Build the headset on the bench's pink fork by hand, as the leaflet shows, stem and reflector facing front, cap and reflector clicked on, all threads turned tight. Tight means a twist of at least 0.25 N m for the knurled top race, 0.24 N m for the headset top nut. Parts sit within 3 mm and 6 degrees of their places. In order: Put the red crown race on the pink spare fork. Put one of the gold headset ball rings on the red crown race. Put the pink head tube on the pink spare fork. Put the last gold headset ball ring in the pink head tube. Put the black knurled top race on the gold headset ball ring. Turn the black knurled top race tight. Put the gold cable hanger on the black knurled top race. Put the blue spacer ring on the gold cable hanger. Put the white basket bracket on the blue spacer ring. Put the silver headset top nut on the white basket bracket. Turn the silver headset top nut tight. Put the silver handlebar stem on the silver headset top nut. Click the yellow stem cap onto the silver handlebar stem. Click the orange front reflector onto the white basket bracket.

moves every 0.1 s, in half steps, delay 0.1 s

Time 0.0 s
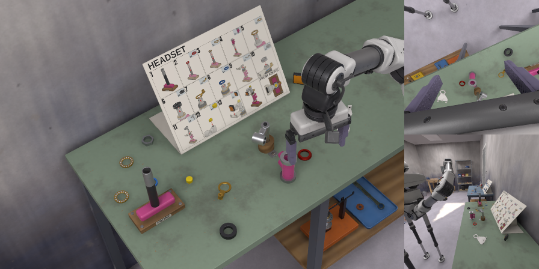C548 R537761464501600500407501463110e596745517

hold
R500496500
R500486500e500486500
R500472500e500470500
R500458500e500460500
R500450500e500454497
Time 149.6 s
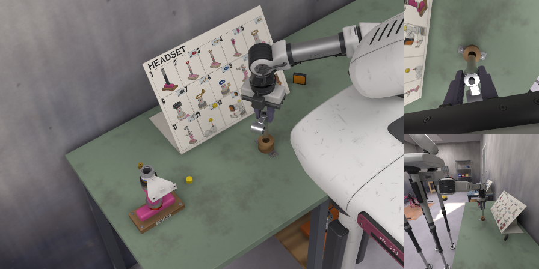C548 R514815543503600505590499457025e599740528

R425430454497472500500
R411432446499466501500
R406438442499464501500
R403444439497464500500e406500530
R403448439497466500500e398522533
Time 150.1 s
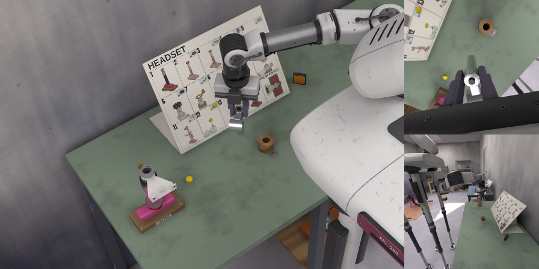C548 R494797530502600504598499482025e583732533

R402452438497464500500e396510523
R402452438499464501500e393492509
R400454437499464501500
R400458437497462500500
R399460438497462500500
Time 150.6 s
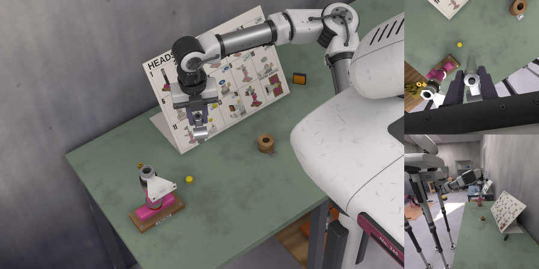C548 R467784513501600502599499516025e553733536

R398464437499462501500
R400474437499462501500
R406484439497464500500
R429500455497474500500
R458514474499486501500
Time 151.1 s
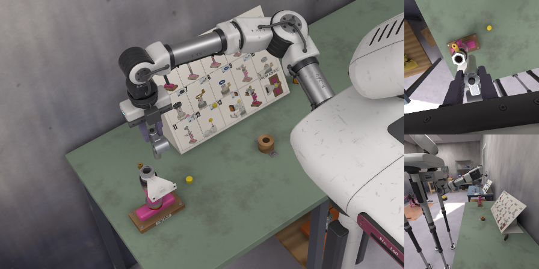C548 R441776495501600500587499550025e523730528

R484514491501494501500
hold
hold
hold
R500506500
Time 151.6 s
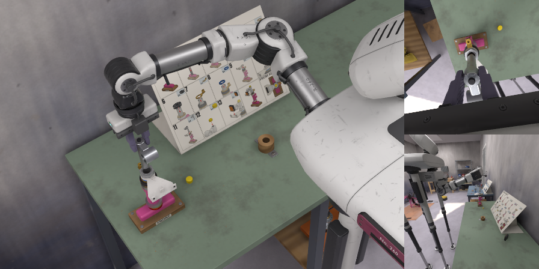C548 R435778491501600501583499556025e517732526

R500514500
R500518500
R501516501e496514504
R501516501
R500518500
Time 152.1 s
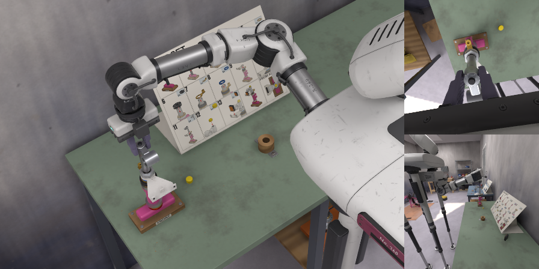C548 R435782491501600501583499556025e517734526

R500528500
R500538500
R500546500
R500546500
R500534500
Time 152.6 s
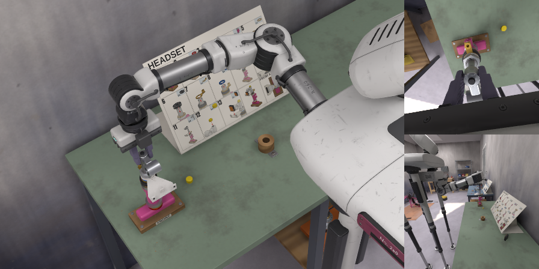C548 R435792491501600501583499556025e516738528

R500520500
R501508499
R500502500
hold
R500502500
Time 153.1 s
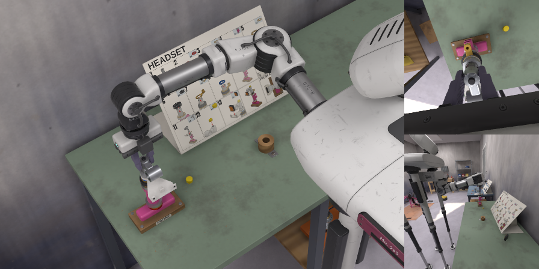C548 R435796492500600501583499556025e516741529

R500498500
hold
hold
hold
R500500500500500500517
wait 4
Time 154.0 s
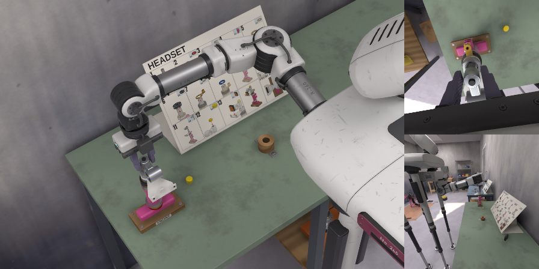C548 R435796492501600501583499556039e516741529

hold
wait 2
R500480500
R503456503501504499500
R516444518501520499500
R532450536500540500500
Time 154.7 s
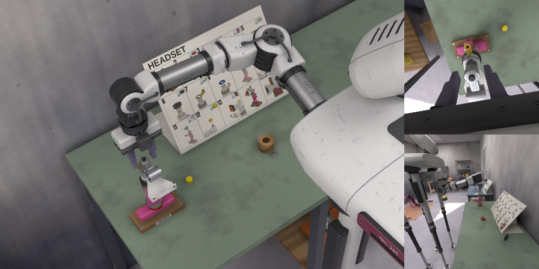C548 R435793492501600501583499556042e516738528

R548496554499562501500
R556550563500574500500
R554584562500572500500
R548594554499564501500
R540600545500554500500
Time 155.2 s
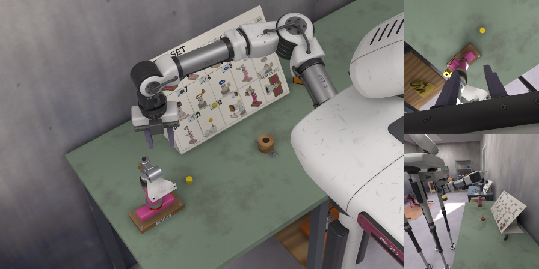C548 R446793504501600501600499509042e532736534

R535606539500546500500
R529610530500536500500e527552518
R522612523500528500500
R515612517500520500500
R510604512500514500500
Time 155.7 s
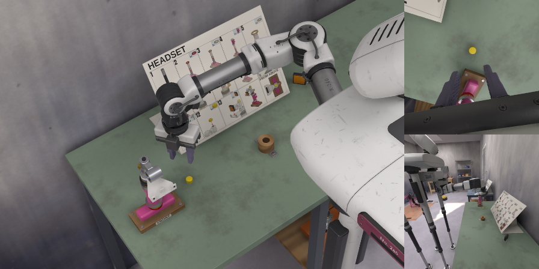C548 R455822515501600500594499465042e540749539

R506580505
R501554501500502500500
R500526500
hold
hold
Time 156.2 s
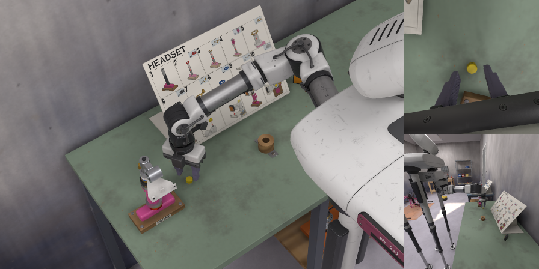C548 R457844517501600500590499456042e539758540

hold
hold
R500512500
R503524500
R503526500
R500522500
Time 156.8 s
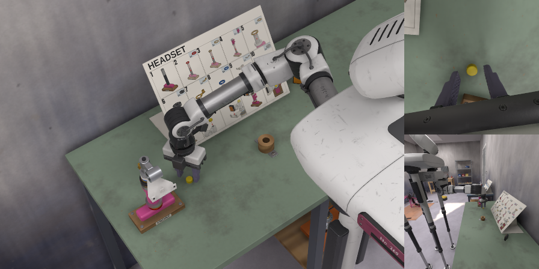C548 R458847517501600500590499456042e539760540

R500514500
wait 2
R500500500500500500460
R500500500500500500460
R499500499500500500460
hold
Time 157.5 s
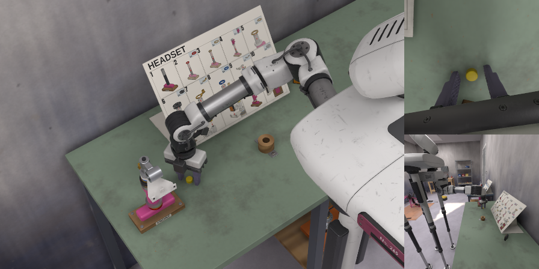C548 R458850518501600500590499456042e539761540

hold
R500500500500500500469
hold
hold
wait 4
R500474500
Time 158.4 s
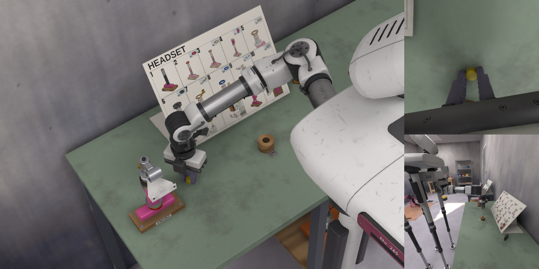C548 R458850517501600500590499456019e539761540

R500442500
R499410499
R494388495
R488378486500500500500
R480376478
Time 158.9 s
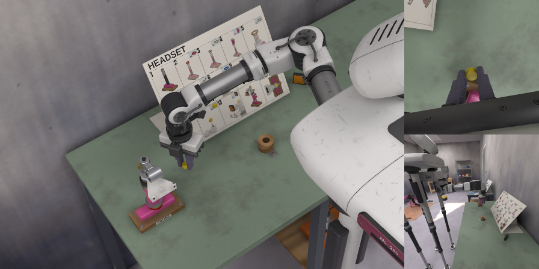C548 R457828516501600500590499456019e541751540

R471380467
R463384460
R456392450e454456476
R449400444
R441414434
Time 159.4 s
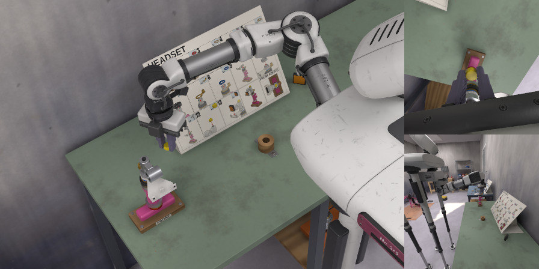C548 R447797505501600500590500456019e534736534

R438432431
R452470446
R469502466
R485510486
hold
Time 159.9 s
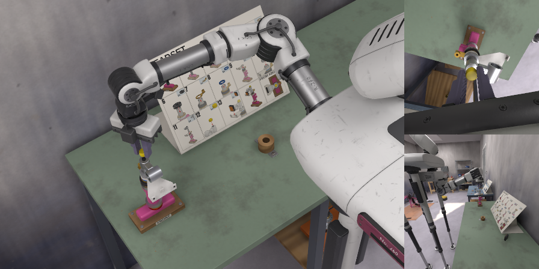C548 R435786491501600500590499457019e518729526

R500502500
hold
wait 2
R501510499
R500520497
R500524497
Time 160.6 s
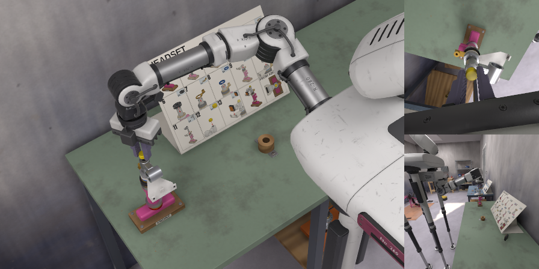C548 R435788491501600500590499456019e518730525

R500522500
R500520500
R500526500
hold
R500524500
